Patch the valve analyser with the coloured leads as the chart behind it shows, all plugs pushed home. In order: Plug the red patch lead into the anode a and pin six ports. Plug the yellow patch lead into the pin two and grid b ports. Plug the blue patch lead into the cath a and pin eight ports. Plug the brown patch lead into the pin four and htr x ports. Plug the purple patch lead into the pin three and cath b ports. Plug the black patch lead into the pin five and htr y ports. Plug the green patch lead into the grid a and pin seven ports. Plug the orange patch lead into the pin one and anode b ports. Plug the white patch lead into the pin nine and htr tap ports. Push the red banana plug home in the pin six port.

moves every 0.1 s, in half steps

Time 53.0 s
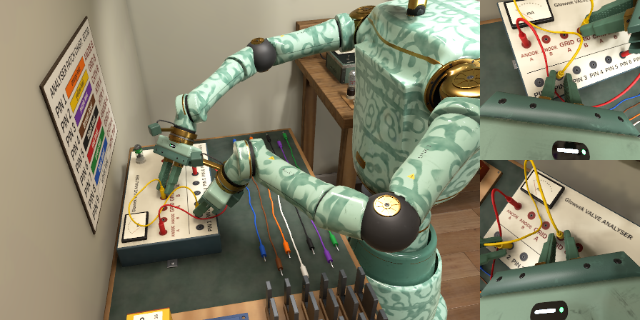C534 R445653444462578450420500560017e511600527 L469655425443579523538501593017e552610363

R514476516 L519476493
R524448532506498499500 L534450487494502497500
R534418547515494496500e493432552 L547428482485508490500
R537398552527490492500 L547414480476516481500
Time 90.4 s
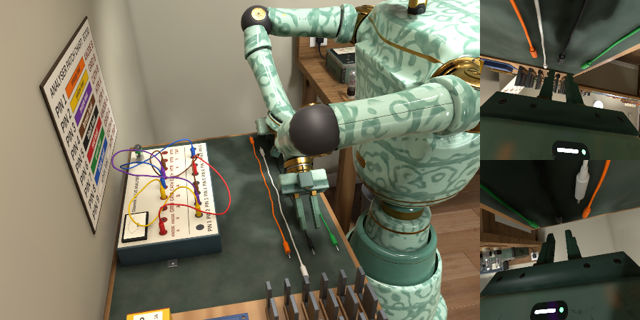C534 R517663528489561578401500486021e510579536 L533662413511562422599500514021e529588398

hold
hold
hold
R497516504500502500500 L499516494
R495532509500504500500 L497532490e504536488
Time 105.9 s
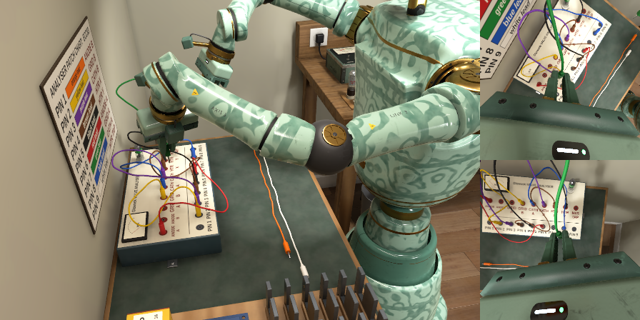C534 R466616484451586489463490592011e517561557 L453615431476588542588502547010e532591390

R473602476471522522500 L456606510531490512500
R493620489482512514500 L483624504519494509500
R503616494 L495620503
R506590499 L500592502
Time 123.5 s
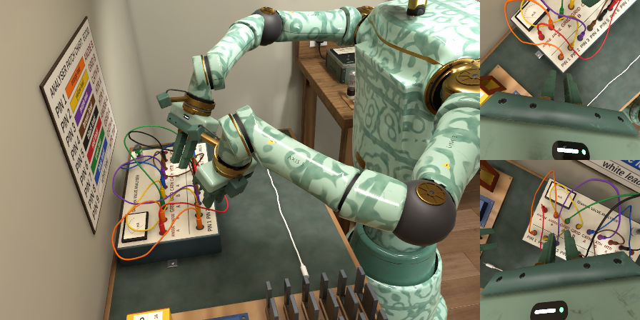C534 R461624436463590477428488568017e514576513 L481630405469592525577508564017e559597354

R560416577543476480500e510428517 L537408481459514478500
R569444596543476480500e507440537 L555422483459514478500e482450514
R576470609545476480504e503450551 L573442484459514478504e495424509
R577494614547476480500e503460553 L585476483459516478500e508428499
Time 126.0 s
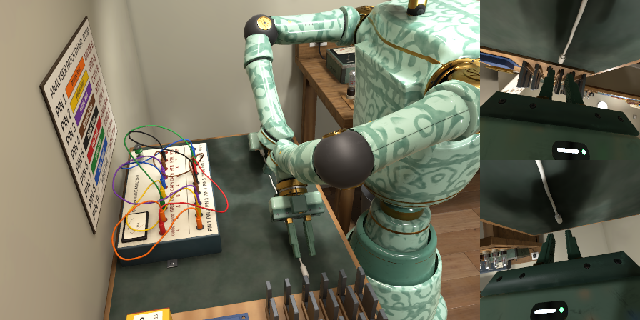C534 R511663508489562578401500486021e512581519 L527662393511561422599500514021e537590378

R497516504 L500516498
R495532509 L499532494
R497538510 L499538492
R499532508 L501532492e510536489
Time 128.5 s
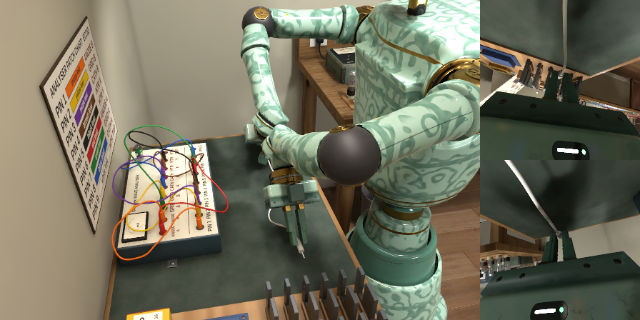C534 R508657506491574566401497490010e511578528 L524655400510572432597509523010e538587376

R466418485464508501500e505448583 L459408575529478524500
R453422489463508503500e508462586 L450416584531478526500
R447426493463508503500 L446422585531478526500
R440428496463508503500 L441426589531476526500e490468531
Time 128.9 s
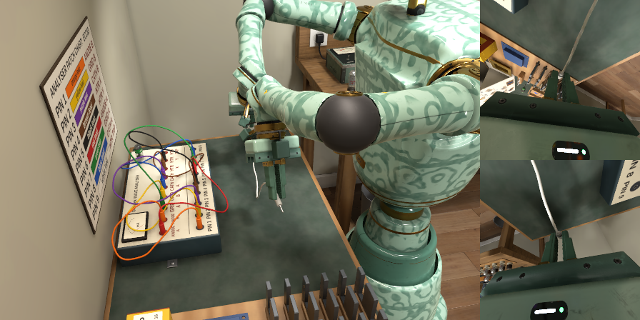C534 R498641503493590544400494497010e512569545 L513638417504587450588520542010e537574380

R436434497461508503500 L439432592531476526500e487478535
R432438499461508503500 L434440596531478526500e485488538
R427440500461508503500 L432444598530478528500
R424446498463508503500 L431452602532478529500
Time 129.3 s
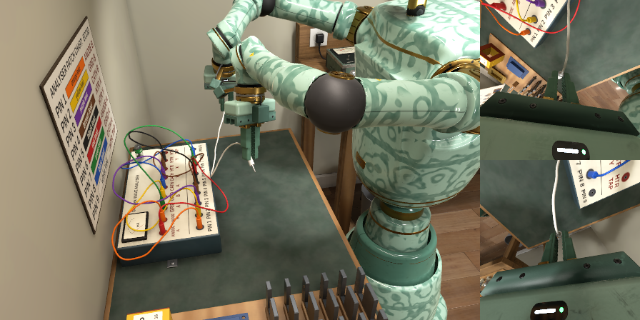C534 R483627503494598517400493505010e515569559 L498625437493595470575525561010e534570388

R420450497461508505500 L429458605532478529500
R414460494461506505500 L429468607532478529500
R408468491461508505500 L426478611532476529500
R407484489461508503500 L428492611532476529500e481532566
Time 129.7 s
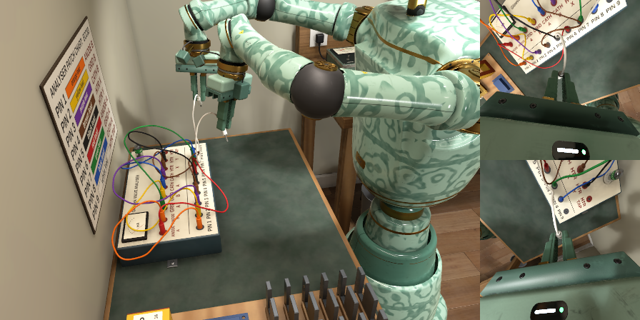C534 R467619502492599493401493512010e516574563 L485619457479597488560523576010e530571401

R405500485459508504500 L428502611532478529500e482540570
R409522483461508505500 L428518611532478529500e486548571
R418542483461508505500 L431534608530478528500
R431562484463508505500 L438556598530478530500
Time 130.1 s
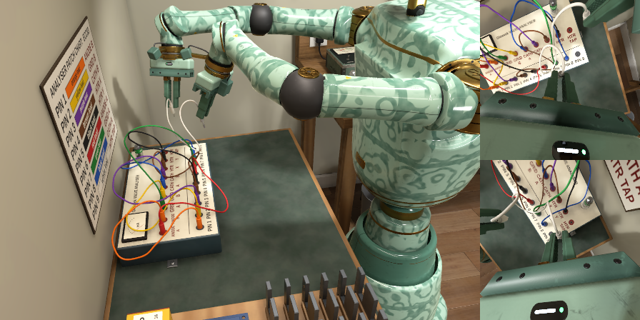C534 R446624499489592462402497519010e513583558 L468623483459591505540513591010e527580417

R445576486463508505500 L446574587530478530500
R461584487463508505500 L456592571528480528500
R473586488465506503500 L466600554527482526500
R487570492480504501500 L481582532518488517500
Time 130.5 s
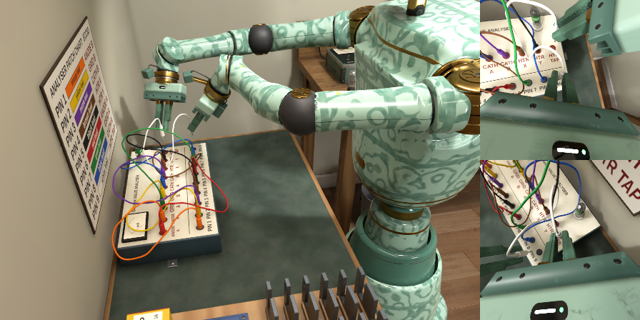C534 R437641497485579441403500525010e513598557 L459642497442580515526501597010e528594427

R497548494 L494552513
R501528496 L501528504
R502514498 L502516500
R502506498
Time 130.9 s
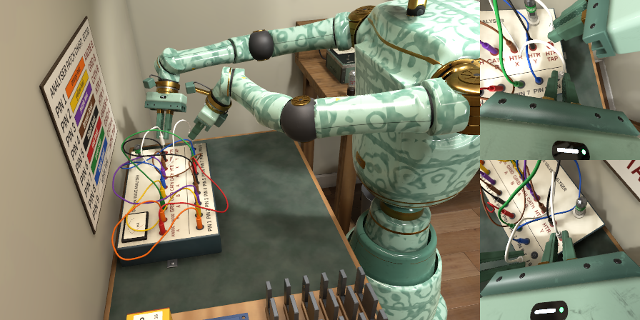C534 R437646497485579440403500525010e513602555 L458647498440579516525500597010e528599428

L502504498
hold
hold
hold
R502502498498500502500 L500504498
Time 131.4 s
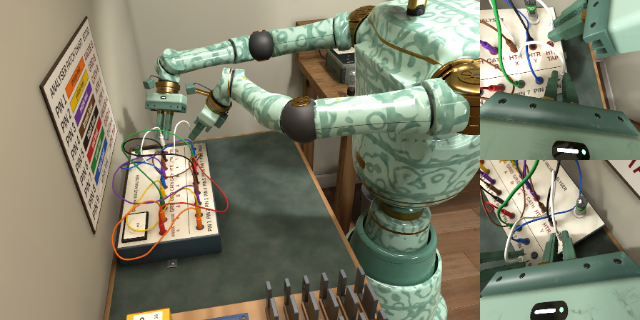C534 R437647497485579441403500525010e513602555 L458648498440579515525500597010e528599428

R503506496495500503500 L500506498
R503508496 L500508498500500502500
R500508500 L500508500
R500510500500500502500 L502510500
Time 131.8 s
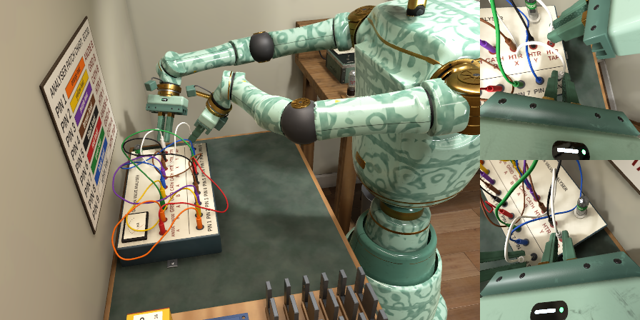C534 R437648496484578439403500525010e514604556 L458649497440578515525500597010e529600428

R502510500 L502510500
R502510500 L502510500
R502512500 L500510498
hold
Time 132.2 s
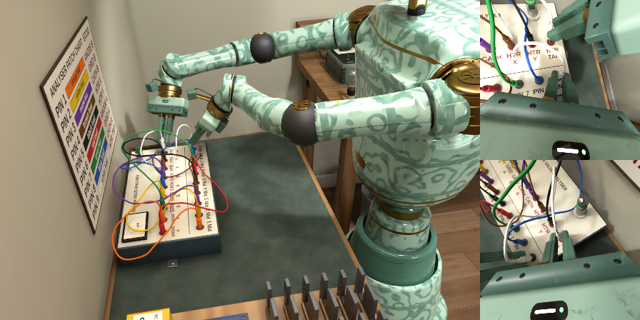C534 R437649496483577438403498525010e514605556 L458651498439578515525500597010e529602428

hold
hold
R502502500
R502494500e498486502
R500490500
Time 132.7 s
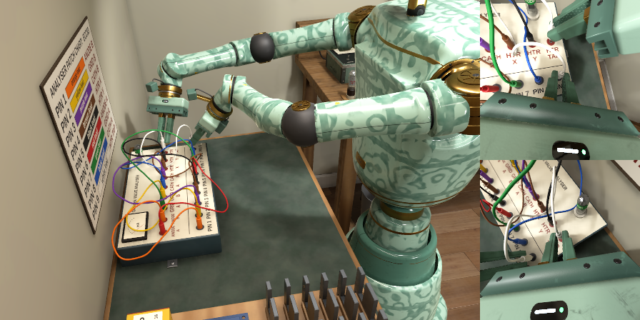C534 R437649496483577439403499525010e514604557 L458652498439578516525500597010e529602428

R500488500
hold
R500496500
hold
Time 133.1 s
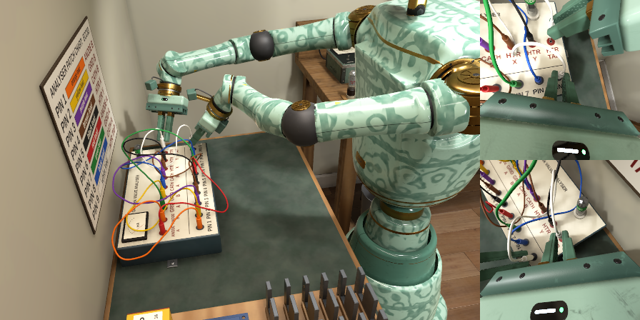C534 R437648496483577439403499525010e514603557 L458652498440578516525500597010e529602428

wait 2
R500502502
hold
R500502502500500498500
R500504502
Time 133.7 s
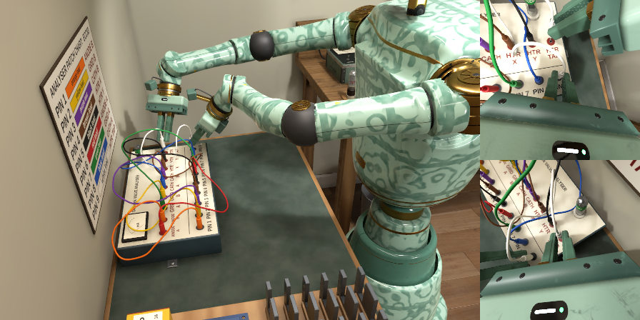C534 R437648497484577439403499525010e514603556 L458652498440578516525500597010e529602428

R500506500
R502510498
R502510498
R502508500
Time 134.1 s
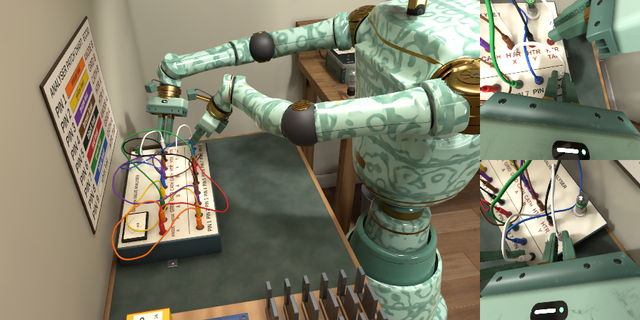C534 R437650497484578439403500525010e514604556 L458652498440578516525500597010e529602428

R500504500
hold
hold
R500510500 L502510500
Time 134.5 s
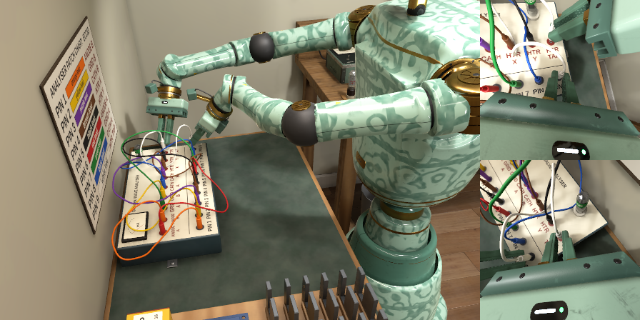C534 R437650497484577439403500525010e514604555 L458652498440578516525500597010e529602428

R500520500 L502520500
R500528500 L502528500
R500528500 L500530500
R500530500 L500532500
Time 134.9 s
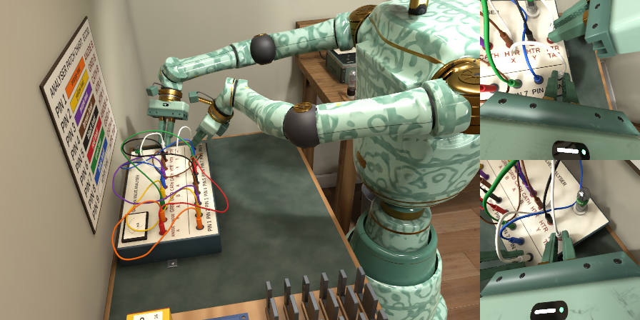C534 R437652497483577438403499525010e514606555 L458654498438577516525501597011e529603429

R500534500 L500534500
R500530500 L500528500
R500524500
R500514500 L500518498
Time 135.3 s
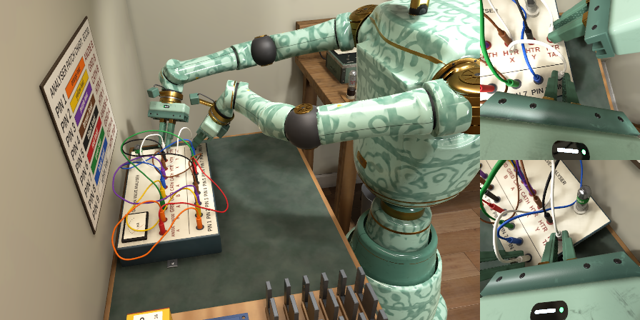C534 R437654497482576438403499526010e514607554 L458655498437576516525501597010e530604429

R500504500 L500506498e498490502
R500498500 L500500500
R500494500 L500496500
R500494500502500500500
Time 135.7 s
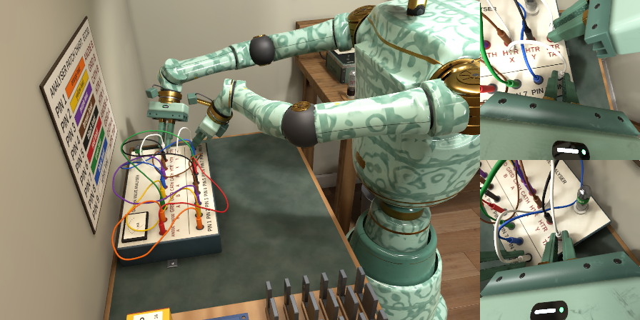C534 R437654497484577439403500525010e514606555 L458655498440578515525500597010e529603429

L502496498
hold
hold
R502494500500500502510 L502496498500500500510
R502494502500500502507 L502496498500500500507
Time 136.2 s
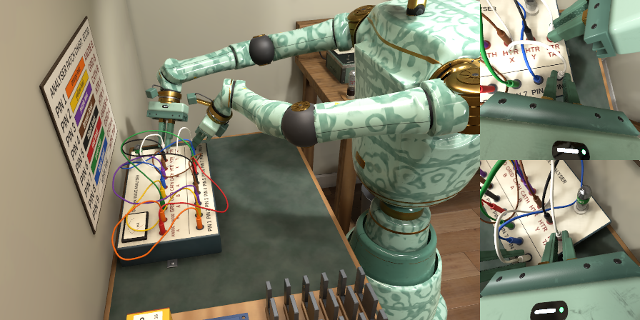C534 R437653497484578439403499525020e514606554 L458655498440578515525500597021e529602429

hold
hold
R502500500 L502498500
R505484511 L514484498
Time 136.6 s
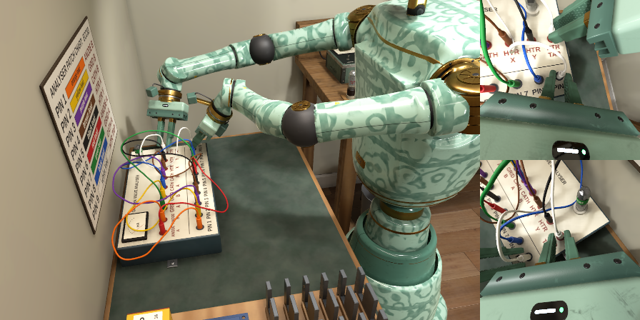C534 R437653497484578439403499525017e514605555 L458654497440579515525500597017e529602429

R509466525 L527464494
R513444540 L542442490
R516428549 L548424486
R514414546 L546412488
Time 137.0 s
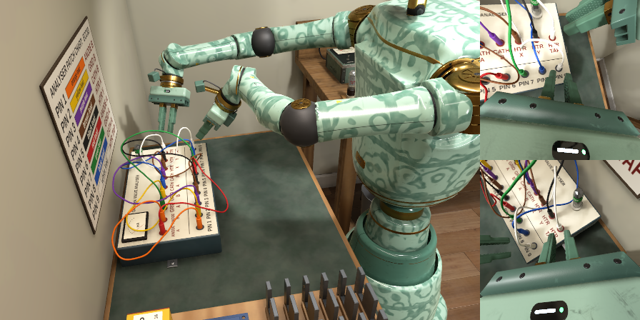C534 R439642505483578439403499525017e516601564 L466643496440578516525500597017e528597421

R511410538 L538408489e493440477
R510410530500500498500e505452525 L531406492
R510408528500500498528e507450521 L528404490498500500528
R517412535e511456526 L536408485
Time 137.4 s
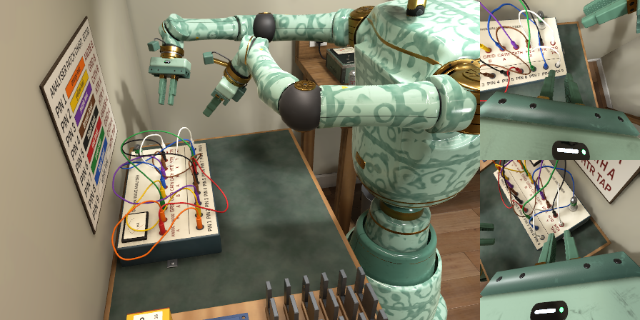C534 R441623512483578439403499525023e518592570 L473624494440578515525500597035e527584417

R524424546 L545420478
R526450548 L548446476
R523476539 L541474477500500498500
R513494524 L526492485
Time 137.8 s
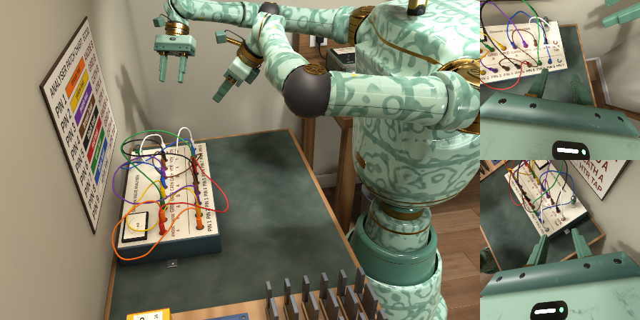C534 R445612520483578439403499525045e521587578 L481612490439578515525501597045e528576410

R505498509
hold
hold
L500514488499494504474
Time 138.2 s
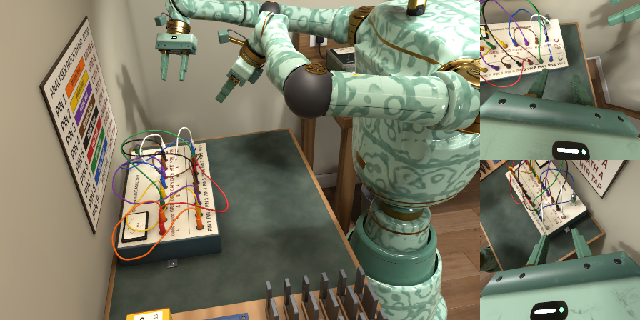C534 R446612522484578439403499525045e522587578 L483612488440579515525500597045e528575410

L496534473501488508500
L490558454502480514500
L486576443502474518500
L480586441502472518500
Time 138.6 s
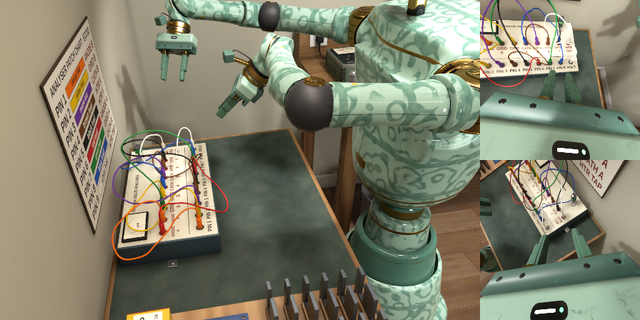C534 R446612522484578439403499525045e522587578 L481623480431572507512501599019e528581405

L475588444501472518500
L466588451501474518500
L461582460502478516500
L467562473501488510500
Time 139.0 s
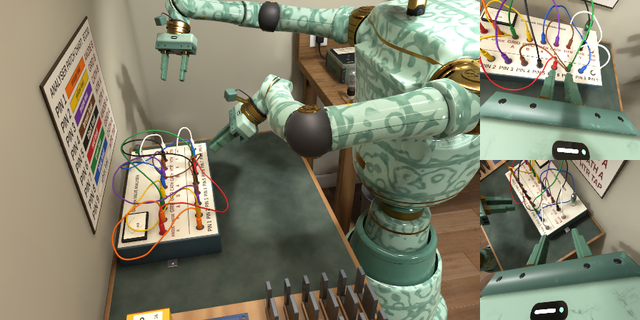C534 R446612522484578439403499525045e522587578 L474642469422563494493500600019e528593403

L478540487
L486518496
L492510499500500500500
hold
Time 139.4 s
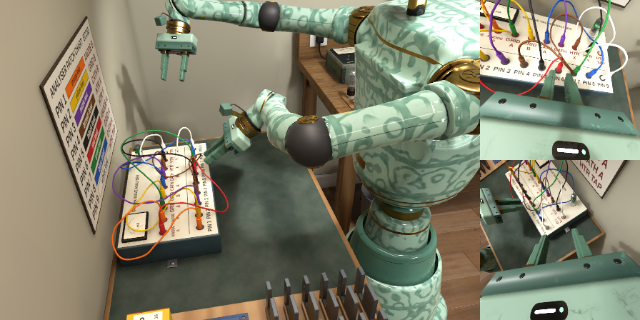C534 R446612522484578439403499525045e522587578 L470648467421561493491500600019e528597403

hold
hold
L500498500
hold
hold
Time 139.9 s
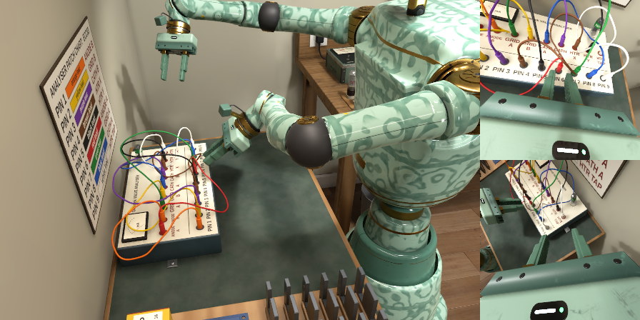C534 R446612522484578439403499525045e522587578 L470648467421561493491500600019e528597403

hold
hold
hold
L490510499
L476522499
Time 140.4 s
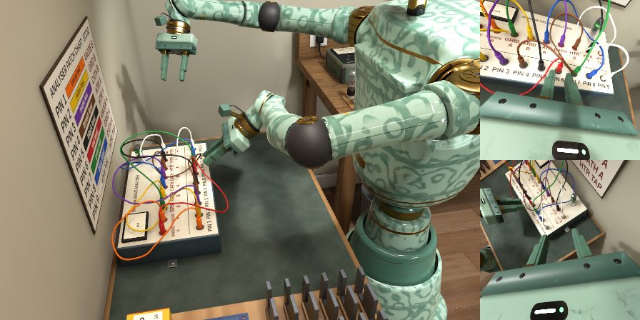C534 R446612522484578439403499525045e522587578 L469649467421561493491500600019e529598404

L472524498
L474518496
L482512498
L486508498
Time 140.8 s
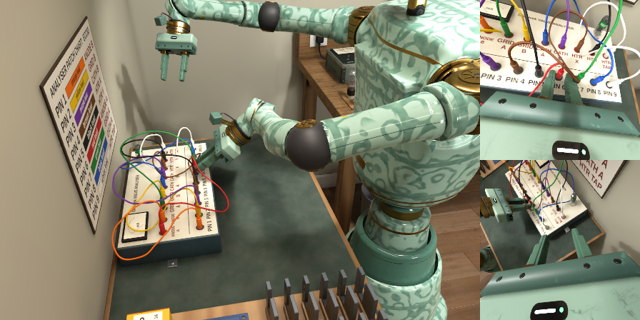C534 R446612522484578439403499525045e522587578 L464653467422562493491500600019e529600405

L492506501
L494504499
hold
hold
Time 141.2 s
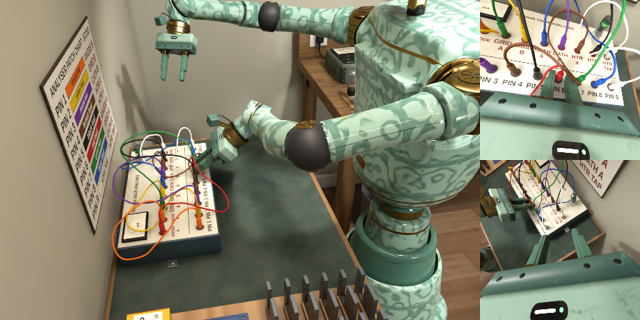C534 R446612522484578439403499525045e522587578 L462654467421562493491500600019e529601406

L502498500500500500481
hold
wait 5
L502500500
L502508500e500498502
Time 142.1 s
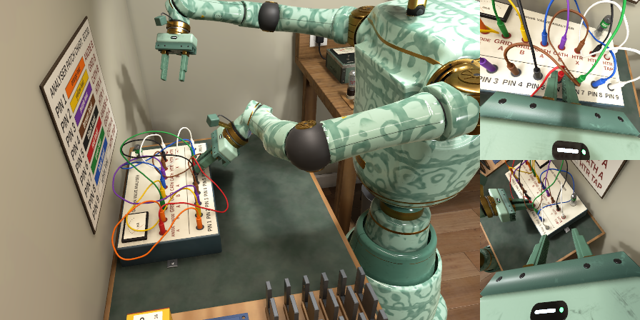C534 R446612522484578439403499525045e522587578 L462654467422562493491500600011e529601406

L502516500
L502522500
L500526500
L500526500
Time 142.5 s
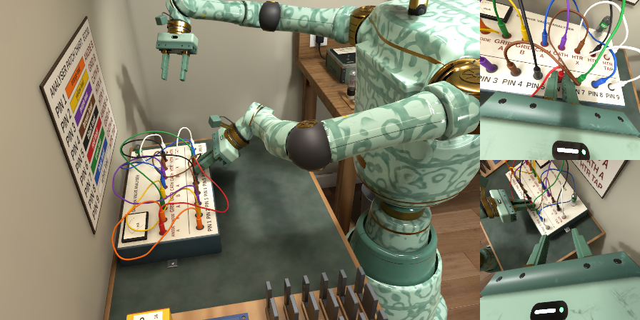C534 R447612522484578439403499525045e522587578 L462654466420559492491501600011e529601406

hold
L500516500
L500506500
L500500500
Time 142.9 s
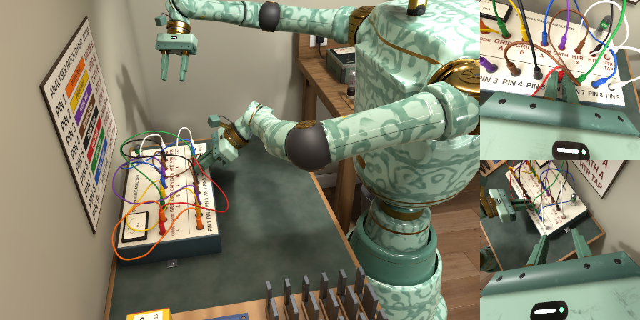C534 R447612522484578439403499525045e522587578 L462654466421560493491501600011e529601406

L502498500
L502496500
hold
hold
L502496500500500500510
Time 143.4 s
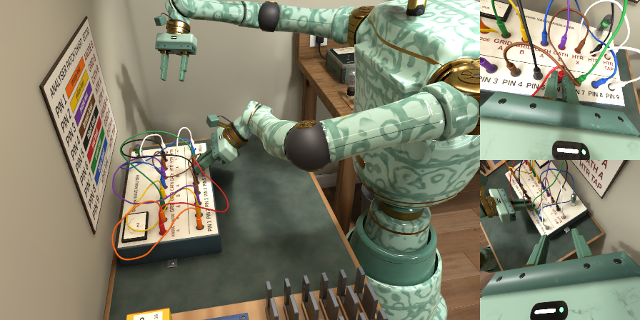C534 R446612522484578439403499525045e522587578 L462654466422562493491500600011e529601406

L502496500500500500507
L502498500
hold
L510494499
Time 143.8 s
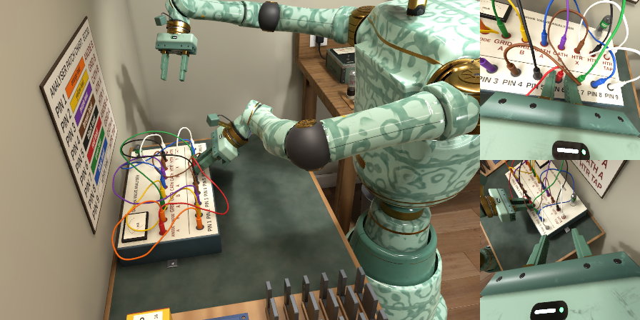C534 R446612522484578439403499525045e522587578 L462654467422562493491500600018e529600406

L526480502
L542464502e500478486
L554450501e498468482
L559442498500500500528e501470480
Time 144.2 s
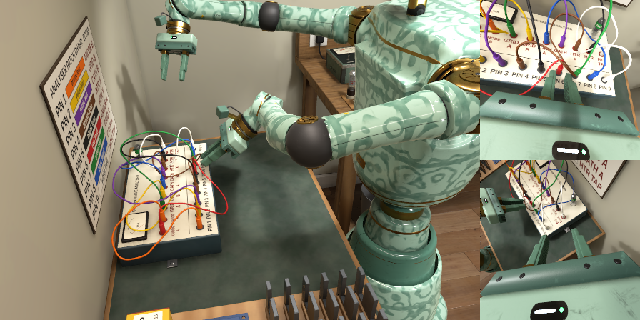C534 R446612522484578439403499525045e522587578 L470647467421562493491500600018e528596403

L559438494e501466480
L554434489e500458482
L550434487e502454482
L548430486
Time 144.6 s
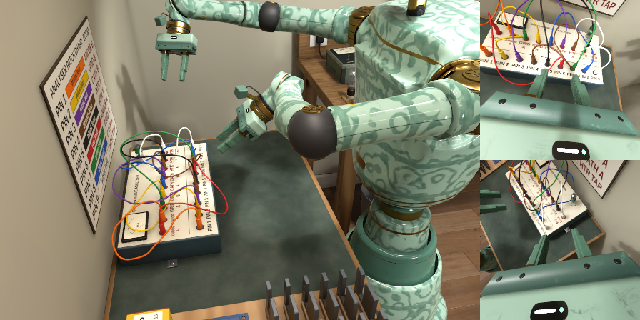C534 R446612522484578439403499525045e522587578 L482634465421561494492500600046e529588399

L547426484
L541434483
L530446484
L520464489
